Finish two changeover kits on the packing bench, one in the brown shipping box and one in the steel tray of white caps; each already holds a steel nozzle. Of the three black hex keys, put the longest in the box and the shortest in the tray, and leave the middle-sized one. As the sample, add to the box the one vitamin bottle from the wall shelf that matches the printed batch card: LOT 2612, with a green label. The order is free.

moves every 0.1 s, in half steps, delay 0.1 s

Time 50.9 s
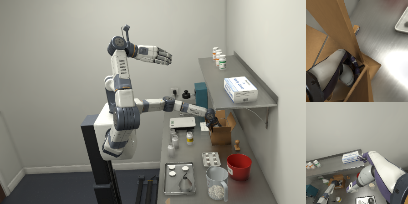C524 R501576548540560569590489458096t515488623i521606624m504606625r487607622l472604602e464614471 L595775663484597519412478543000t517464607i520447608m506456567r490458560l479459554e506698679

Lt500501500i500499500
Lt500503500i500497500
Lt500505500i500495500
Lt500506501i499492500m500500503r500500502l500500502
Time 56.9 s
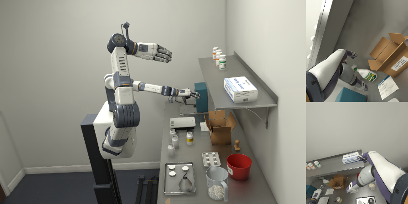C524 R501572548540560569590489458096t515488623i521606624m504606625r487607622l472604602e463611471 L554701693554579529416549523096t515512623i524394624m507394626r490460566l479461559e431666717

R500444500e499450507 L500444500e497454499
R498454501e499456503 L500454500e498456501
R500460500e499460498 L500460500e500458500
R500460500e501460497 L500462500e500458500
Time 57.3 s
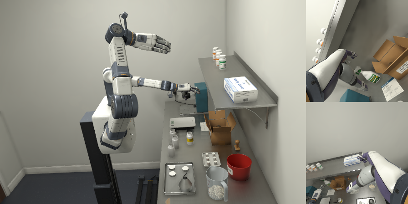C524 R501562548540560569590489458096t515488623i521606624m504606625r487607622l472604602e463601472 L553691693553579529416548523096t515512623i524394624m507394626r490460566l479461559e431657717

R500458500e500458500 L500458500e500458500
R500458500e500458500 L500458500e500458500
R500458500e500458500 L500458500e500458500
R500458500e502458499 L500458500e500456500
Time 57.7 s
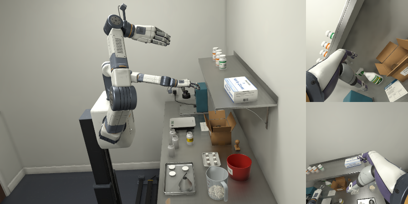C524 R501553547540560569590489458096t515488623i521606624m504606625r487607622l472604602e463593472 L553682693553579529416549523096t515512623i524394624m507394626r490460566l479461559e431648717

R500466500e502462495 L500464500e500458500
R500478500e500472491 L500478500e500466500
hold
hold
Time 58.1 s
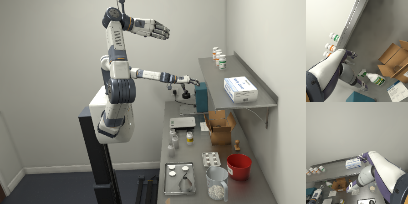C524 R501547548540560569590488458096t515488623i521606624m504606625r487607622l472604602e463585471 L553676693554579529416549523096t515512623i524394624m507394626r490460566l479461559e431640717

R502500499
hold
hold
L497478499496496496500t500492501i500504501m500505499
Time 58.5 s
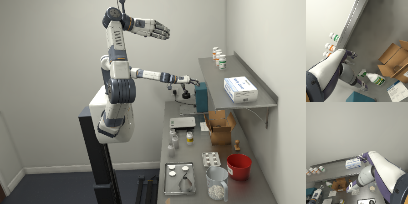C524 R501547547540560569590489458096t515488623i521606624m504606625r487607622l472604602e463585471 L553676693553579529416549523096t515512623i524394624m507394626r490460566l479461559e431640717

L497454499490490494500t500483502i500512501m500512500
L500426500483482493500i500513501
L505410502477478494500t500488500i500511500m500512500
L514404502472476494500t500496500i500510500m500512500
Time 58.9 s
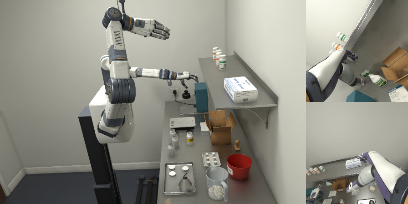C524 R501547547540560569590489458096t515488623i521606624m504606625r487607622l472604602e463585471 L553666693554580527416554511076t515497625i524407626m507405626r490460566l479461559e430639717

L526406503470476495500t500496500i500504500m500505500
L538408503470476497500t500497500i500503500m500505500
L545414504470476497500t500498500i500499500m500501500
L554420504469476500500t500495500i500501500m500503500r500500498l500500499
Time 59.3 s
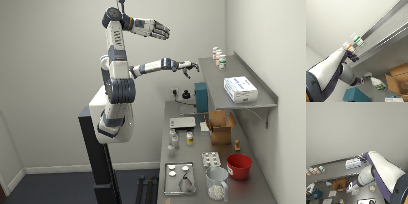C524 R500547547540560569590488458096t515488623i521606624m504606625r487607622l472604602e463585471 L558648694553583519418556488065t515493625i524413626m507413625r490460566l479461559e440643717

L558424504469478500500t499500500i500500499m500501500r499500500l500499500
L565432505467480501500t500496500i500502500m500503500r500500499l500500499e611508475
Re502498495 L568436506467480501500t500500499i500499500m500501500r500500501l500500501e611496466
Re501502497 L571440507468480503500t500495499i500502500m500503499r500500499l500500499e607488459
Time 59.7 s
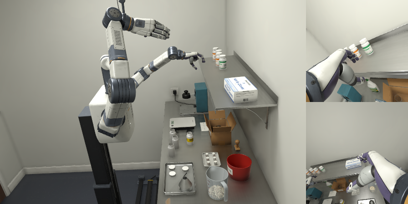C524 R501547548540560569590489458096t515488623i521606624m504606625r487607622l472604602e463584471 L570633694550586508421549463060t515490625i523414625m507415625r490460565l479461559e462646714

L573444508466482504500t500502500m500499500r500500501l500500501e605482451
L577448510464484505500m500499500e600470445
L578454512464484505500
L576460513467486505500
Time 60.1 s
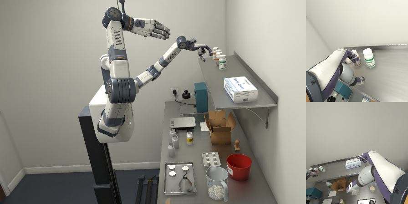C524 R501547547540560569590489458096t515488623i521606624m504606625r487607622l472604602e464584471 L587620695547588489426532440059t515490624i523416625m507416625r490460566l478461560e484643705

L572462513465486506500
L564468515467488505500
L552474514469488505500
L537480515475490504500
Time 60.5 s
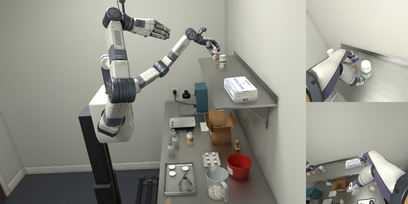C524 R501547547540560569590489458096t515488623i521606624m504606625r487607622l472604602e464584471 L601613697544585471431512429060t515491625i523416625m507416625r490460566l478461560e499632691

L522486513481494503500
L510492511489496501500
L504496507494498501500
hold
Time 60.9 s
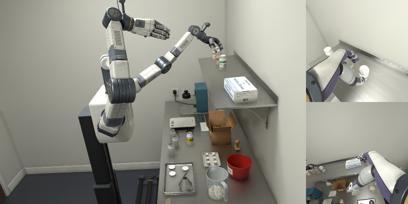C524 R501547547540560569590489458096t515488623i521606624m504606625r487607622l472604602e464584471 L605610698543582462433501425060t515491625i523416625m507416625r490460566l478461560e504623682

hold
hold
L511518495
L519534488
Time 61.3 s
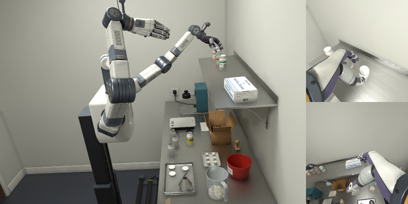C524 R501547547540560569590489458096t515488623i521606624m504606625r487607622l472604602e464584471 L605610699543582462434500425060t515491625i523416625m507416625r490460566l478461560e504622681

L524546486
L525544483
L521538485
L514526488
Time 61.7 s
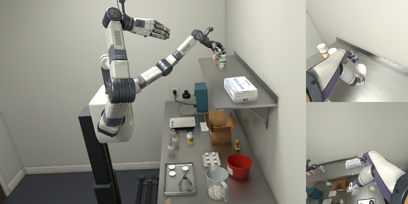C524 R501547548540560569590489458096t515488623i521606624m504606625r487607622l472604602e464584471 L610619695543582462434500425060t515491625i523416625m507416625r490460566l478461560e506628681

L505512493
hold
hold
hold
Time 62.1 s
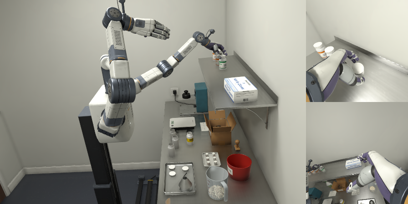C524 R501547547540560569590489458096t515488623i521606624m504606625r487607622l472604602e464584471 L611621694543582462434500425060t515491625i523416625m507416625r490460566l478461560e506630681

hold
Lt500496500i500505500m500505500
hold
L500500500t500496500i500505500m500505500
Lt500496500i500505500m500505500
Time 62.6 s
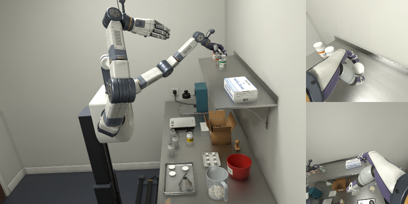C524 R501547547540560569590489458096t515488623i521606624m504606625r487607622l472604602e464584471 L611621694543582462434500425053t515488625i523420625m507420625r490460566l478461560e506630681

Lt500496500i500505500m500505500
Lt500496500i500505500m500505500
Lt500496500i500505500m500505500
Lt500496500i500505500m500505500
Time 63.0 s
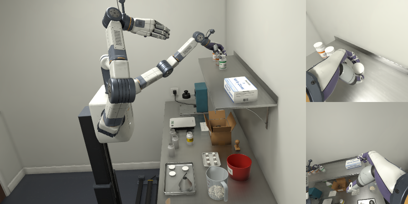C524 R501547547540560569590489458096t515488623i521606624m504606625r487607622l472604602e464584471 L611621694543582462434500425043t515483625i523426625m506425625r490460566l478461560e506630681

Lt500496500i500504500m500505500
Lt499500500i500505500m500500499
Lt500496499i500501500m500502499
Lt501489498i500503499m500505498r500500498l501500498
Lt502481496i499505498m499508498r500500497
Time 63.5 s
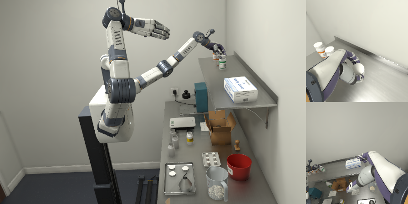C524 R501547547540560569590489458096t515488623i521606624m504606625r487607622l472604602e464584471 L611621694543582462434500425039t515483625i524430626m507428625r490460566l478461560e506630681

Lt501484497i499506498l501500497
Li499507499r500500497l501500497
Lm500508498r500500497
Lr500500497l501500498
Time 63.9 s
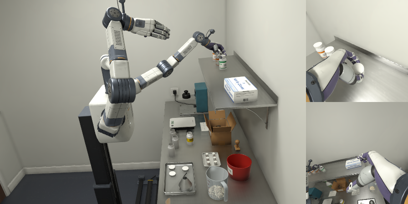C524 R501547547540560569590489458096t515488623i521606624m504606625r487607622l472604602e464584471 L611621694543582462434500425036t515480624i523429625m506428625r490460563l479461557e506630681

Lr500500497l500500498
hold
L500498500r500499497l500500498
L495488498
L487476496502498499500
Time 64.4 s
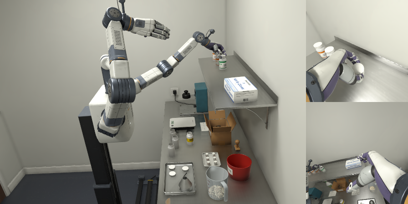C524 R501547547540560569590489458096t515488623i521606624m504606625r487607622l472604602e464584471 L611621694543582462434500425036t515480624i523429625m506428625r490460559l479461554e506630681

L464468491506496499500r500499498l500499499
L440470483512494501500e467518541
L416476475516492501500e456526556
L401480472518490500500t501483497i499508498m500510497r499499499l500499499e451524558
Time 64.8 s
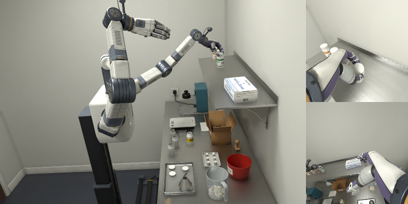C524 R501547547540560569590489458096t515488623i521606624m504606625r487607622l472604602e464584471 L604616692544583467436504424036t515480624i523430625m506428625r490459557l479460552e503631686

L393484471518490500500
L392494467519490502500r499499499l500499499
L393506466519490502500r500499499
L396518467520490499500
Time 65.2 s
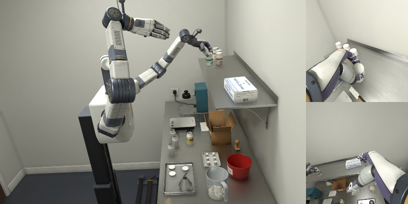C524 R500547548540560569590488458096t515488623i521606624m504606625r487607622l472604602e463585471 L583613687547586482442515420036t515480624i523430625m506429625r490458556l478459551e493636697

L406540469516488496500
L420562471514488493500
L442586478510490493500e440532537
L464600482505492493500e438530536
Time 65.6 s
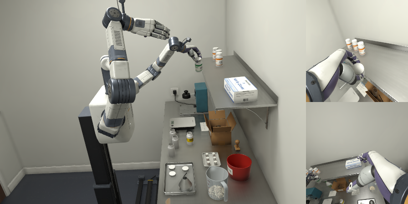C524 R501547547540560569590489458096t515488623i521606624m504606625r487607622l472604602e464585471 L564621681551586497450527418036t515481624i523430625m506429625r490457556l478459551e482642705

L486608485502494490500
L497610486500496491500
L505612484498496492500
L510610484498496492500
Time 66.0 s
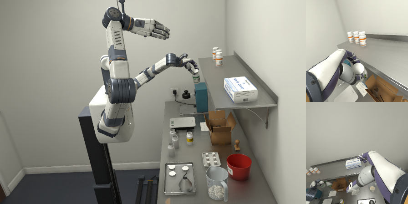C524 R501547548540560569590489458096t515488623i521606624m504606625r487607622l472604602e464585471 L560642678557582502456533416036t515481624i523430625m506429625r490457556l478459551e471648711

R500500500 L514608484498496492500
L519608484496498493500
L523606484494498492500
L528604484495496494500e514526493
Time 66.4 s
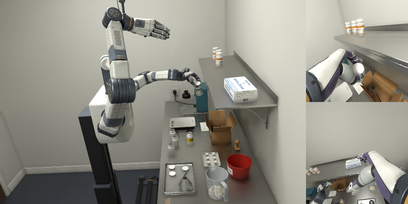C524 R501547547540560569590489458096t515488623i521606624m504606625r487607622l472604602e464585471 L563664675562579502460534415036t515481624i523430625m506429625r490457556l478459551e468654712

L532602484494496496500
L537602484492496497500
L543600483490494498500
L550596484489494501500
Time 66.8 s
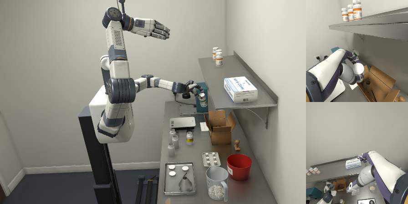C524 R501547548540560569590489458096t515488623i521606624m504606625r487607622l472604602e463585471 L569686671564577500464531412036t515481624i523430625m506429625r490457556l478459551e472660709

L559588484488494504500
L566584485486494507500
L575576485485492510500e557534453
L582568485482492513500
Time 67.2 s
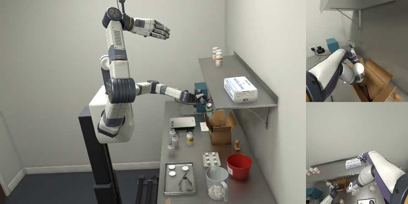C524 R501547548540560569590489458096t515488623i521606624m504606625r487607622l472604602e463585471 L581705668563578496467522408036t515481624i523430625m506429625r490457556l478459551e481671702

L585554486482492513500
L583544487483492515500
L571530489487494513500
L552520492489496510500
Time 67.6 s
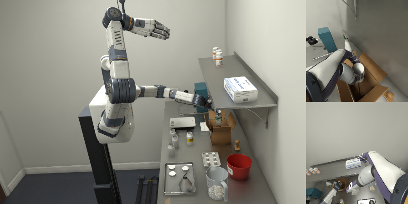C524 R501547548540560569590489458096t515488623i521606624m504606625r487607622l472604602e463585471 L598718665555583490471507405036t515481624i523430625m506429625r490457556l478459551e494676690

L533508495494496505500
L519504497495498503500
hold
L501498502500500500500
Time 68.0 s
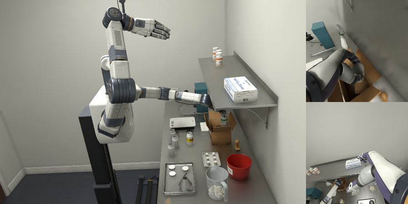C524 R501547547540560569590489458096t515488623i521606624m504606625r487607622l472604602e463585471 L606721663551585486473500404036t515481624i523430625m506429625r490457556l478459551e500677683

hold
hold
L500500500
hold
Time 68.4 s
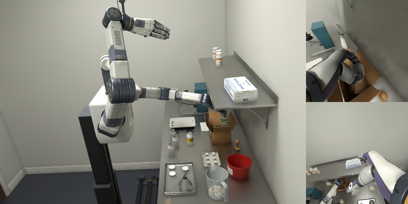C524 R501547548540560569590489458096t515488623i521606624m504606625r487607622l472604602e463585471 L606721663551585486473500404036t515481624i523430625m506429625r490457556l478459551e500677683

hold
hold
hold
hold
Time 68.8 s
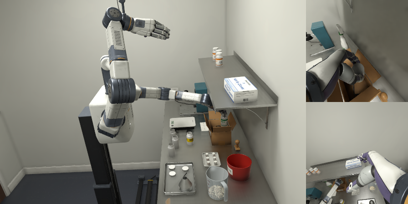C524 R501547548540560569590489458096t515488623i521606624m504606625r487607622l472604602e463585471 L606721663551585486473500404036t515481624i523430625m506429625r490457556l478459551e500677683

hold
L500504500
L500520500e501500497
L500544500
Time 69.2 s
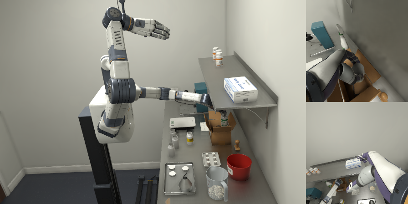C524 R501547548540560569590489458096t515488623i521606624m504606625r487607622l472604602e463585471 L606721663551585486473500404036t515481624i523430625m506429625r490457556l478459551e500677683

L502570499
L502590499
L500594500
L500590500e503530474
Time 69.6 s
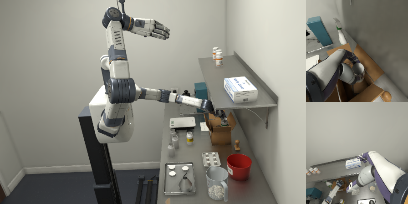C524 R501547548540560569590489458096t515488623i521606624m504606625r487607622l472604602e464584471 L607734663551585486473500404036t515481624i523430625m506429625r490457556l478459551e500682679

L500570500
L500548500
L498534501
L499526498
